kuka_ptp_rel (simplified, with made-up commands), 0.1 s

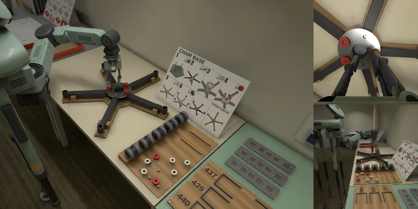R joints -58 102 72 123 70 98 55, 605 -39 101, 0 0 -100, -84 55 0, 36. Torso joints 531. Base. Camera 40 -884 828, 55 51 -66, 71 -70 6

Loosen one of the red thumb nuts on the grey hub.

PTP_REL {A1 -0.19, A2 -0.19, A3 -0.26, A4 0.39, A5 -0.08, A6 0.21, A7 9.71}
